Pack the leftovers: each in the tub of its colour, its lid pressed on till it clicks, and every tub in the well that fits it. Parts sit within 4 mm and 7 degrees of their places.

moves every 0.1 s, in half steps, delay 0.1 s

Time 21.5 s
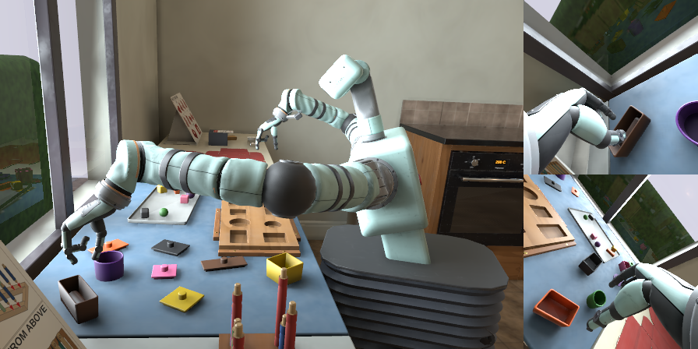C515 R512575609501600500404501473039t513503606i513574606m505537562e598555643 L427590413500600500590500544013t513478604i513443605m505463562e518548396

R418522404500490503500t500507499i500496500 L530468549501564499500
R418522401500490503500t500508500i500496500 L538464549501564499500
R421522401500488503500t500505500i500493500 L547462552501566499500
R421522401500488503500t499500500i500499500 L554460557503566500500
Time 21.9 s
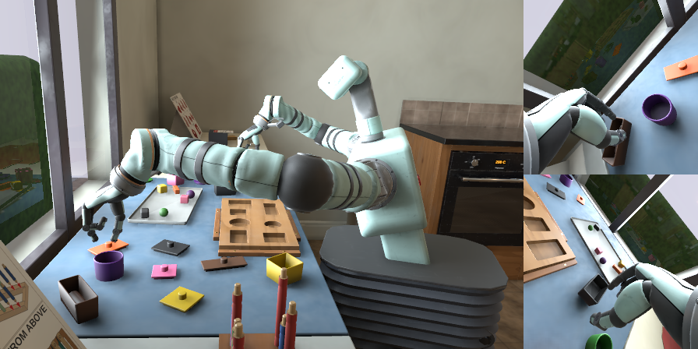C515 R493581589501600500406500466030t513510605i513568605m505537562e569566639 L433584424500600499600500498013t513478604i513443605m505463562e525544393

R419524402499490504500t500501500i500498500e395538429 L566454561503564500500
R419526405499490504500t500502500i500502500e404538421 L578452566501562499500
R419526405500490503500e412530415 L586450566501554499500
R419524405500490503500 L592450564501544499500
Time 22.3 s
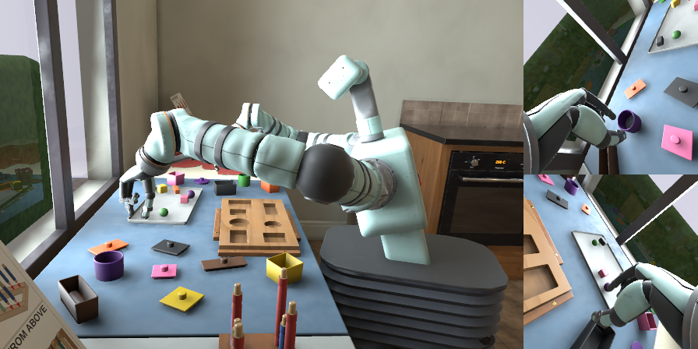C515 R475587568500600500409500458026t513512605i513564605m505537562e546572624 L447576437500600499587500451013t513478604i513443605m505463562e532540391

R421524404499490504500 L588458554501534499500
R421524404499490504500 L578464541501524499500
R421524407500490503500 L561472530501514499500
R422524408500490503500 L542480523501508499500
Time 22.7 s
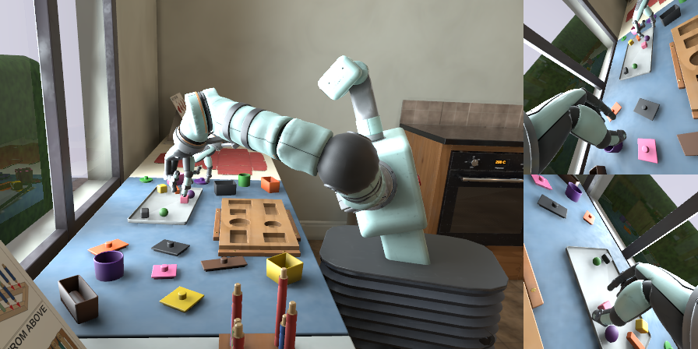C515 R457593547500600500413499451025t513513605i513565605m505537562e530575603 L465567449499600499572500430013t513478604i513443605m505463562e540535389

R431522417499492504500 L524488513
R442518431499494504500 L510494504
R458512446499496501500
R472508463499496501500
